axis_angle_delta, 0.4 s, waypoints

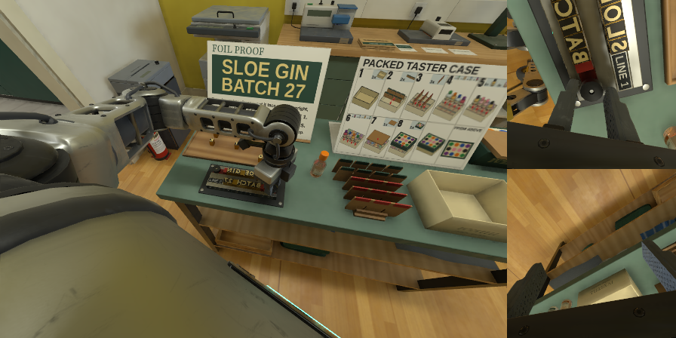R 286 -339 256, 0 0 -100, 0 100 0, 110. L 352 127 47, 0 0 -100, 99 -15 0, 30. Base. Head 31 52. Camera 104 39 454, 53 32 -79, 52 -85 0

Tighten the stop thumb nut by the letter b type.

right position: 0.0 0.0 0.0
left position: 0.0 0.0 -0.7; rotation: 0.00 0.00 1.00 3.0; gripper: 0.0
base: 0.0 0.0 0.0
head: -0.1 0.0
